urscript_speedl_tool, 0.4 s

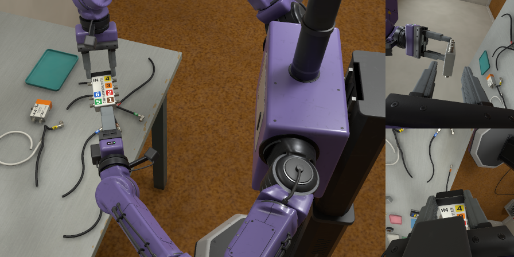R -194 926 924, 2 98 -21, 98 2 19, 50. L -163 940 778, -20 0 98, 0 100 0, 45. Camera 2049, 3 78 63, 100 -4 0

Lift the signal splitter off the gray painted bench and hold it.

speedl(in_tool([-0.003, 0.000, 0.001, -0.01, 0.00, 0.00]), a=5) # right
rq_move(146) # right
speedl(in_tool([0.000, 0.000, 0.000, 0.00, 0.00, 0.00]), a=5) # left
rq_move(134) # left
